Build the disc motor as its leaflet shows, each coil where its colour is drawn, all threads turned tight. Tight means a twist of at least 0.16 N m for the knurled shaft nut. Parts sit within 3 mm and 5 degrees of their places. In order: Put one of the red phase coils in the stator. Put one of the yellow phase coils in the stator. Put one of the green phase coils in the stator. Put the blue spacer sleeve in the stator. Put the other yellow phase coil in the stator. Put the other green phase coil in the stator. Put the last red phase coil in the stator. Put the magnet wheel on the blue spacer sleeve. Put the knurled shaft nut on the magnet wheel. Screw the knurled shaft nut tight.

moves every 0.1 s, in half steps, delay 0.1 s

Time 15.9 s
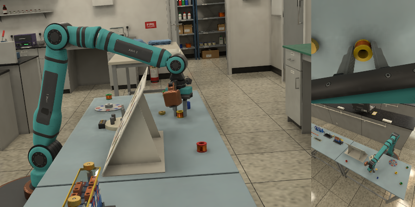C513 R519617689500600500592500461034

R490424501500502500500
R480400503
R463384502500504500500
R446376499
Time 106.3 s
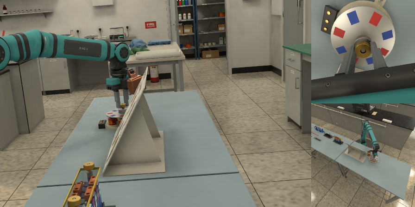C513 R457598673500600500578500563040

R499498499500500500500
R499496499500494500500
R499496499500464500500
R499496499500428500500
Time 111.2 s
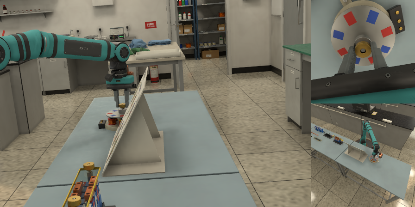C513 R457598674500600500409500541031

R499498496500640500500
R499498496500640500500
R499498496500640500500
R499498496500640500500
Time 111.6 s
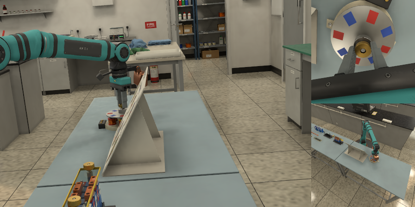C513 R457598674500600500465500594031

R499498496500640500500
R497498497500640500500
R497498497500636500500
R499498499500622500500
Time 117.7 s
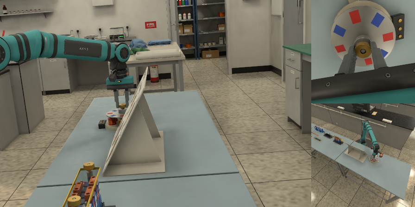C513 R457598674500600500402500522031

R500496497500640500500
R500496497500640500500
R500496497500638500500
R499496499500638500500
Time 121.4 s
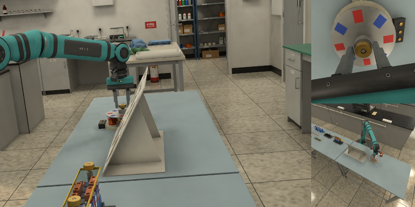C513 R457598673500600500403500474039

R497496497500358500500
R497496497500358500500
R499496499500360500500
R499498499500360500500
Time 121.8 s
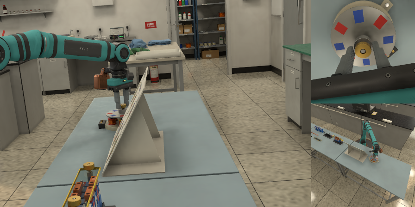C513 R457598673500600500452500412039

R499498499500360500500
R499498499499374499500
R499496499499402499500
R499496499499436499500
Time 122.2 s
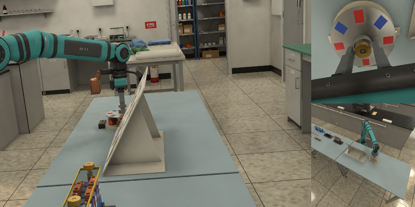C513 R457599674500600500526500404039

hold
hold
hold
R497498497500500500461
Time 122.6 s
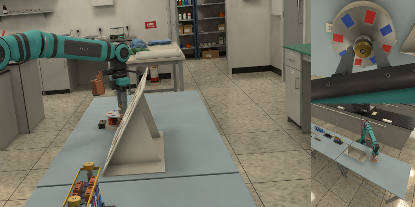C513 R457598674500600500545500411039

hold
hold
hold
R497498497500518500500
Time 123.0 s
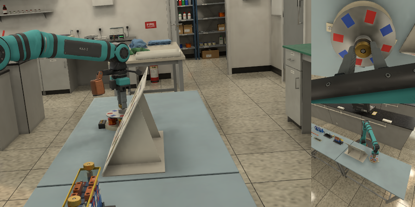C513 R457598674500600500546500411031

R497498497500552500500
R497498497500590500500
R497498497500616500500
R497498497501630501500
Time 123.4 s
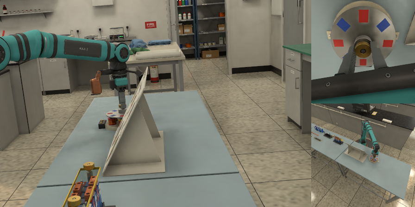C513 R457598674500600500508500400031

R497498497501636501500
R497498497500640500500
R497498497500640500500
R499498499500640500500
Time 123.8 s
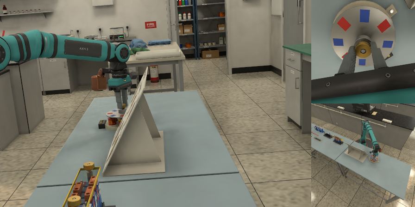C513 R457599674500600500436500423031

R499498499500640500500
R499498499501640499500
R499498499501640499500
R499498499501640499500
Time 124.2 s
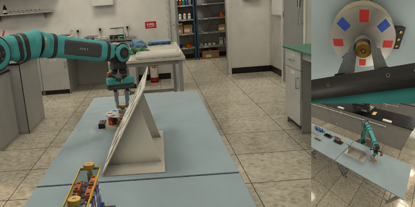C513 R457599674500600500400500493031

R499498499500638500500
R499498499500638500500
R500498497501638499500
R500498497501638499500
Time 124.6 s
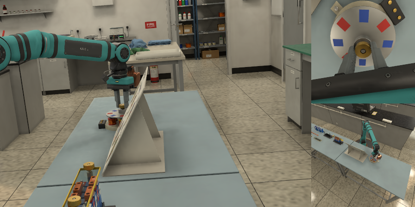C513 R457599674500600500425500566031

R500498497500638500500
R500498497500638500500
R499498499500640500500
R499498499499640499500
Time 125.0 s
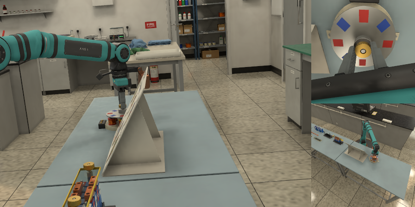C513 R457599674499600500493500600031

R500498497499640499500
R500498497499628499500
R500498497500612500500
R500498497500582500500
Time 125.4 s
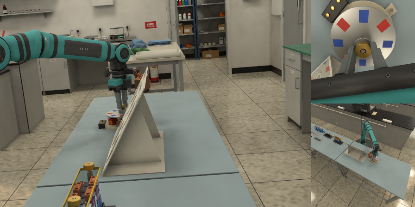C513 R457599674500600500563500578031

R500498497500548500500
hold
hold
hold
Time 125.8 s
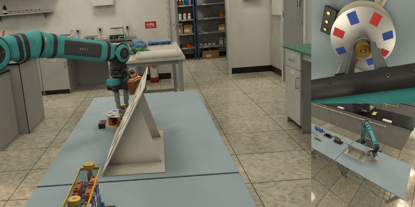C513 R457599674500600500578500563031

hold
R499498496499500499510
R499498496499500499508
hold
R499496499500498500500
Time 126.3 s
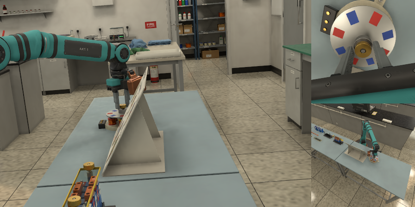C513 R457599673500600500578500562039

R499496499500480500500
R499496499500446500500
R499496499500408500500
R499496499500380500500
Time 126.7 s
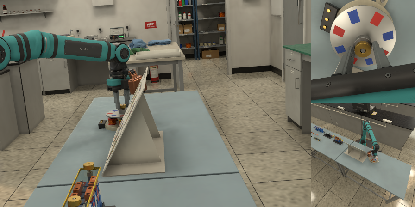C513 R457599673500600500567500574039

R499496499500366500500
R497498497500362500500
R497496497500360500500
R497496497501358501500
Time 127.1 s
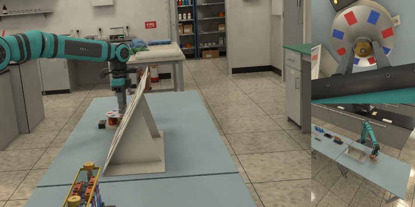C513 R457599674500600499499501600039

R499496499501358501500
R499498499501358501500
R499498499501358499500
R499498499501358499500
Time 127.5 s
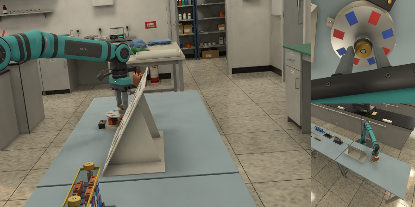C513 R457599674500600499434500575039

R499496499500358500500
R500496497500360500500
R500496497500360500500
R499496496501358501500
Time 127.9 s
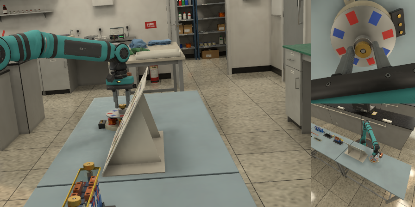C513 R457599674500600500400500494039

R497496497500358500500
R499498499499358501500
R499498499500358500500
R499498499500358500500
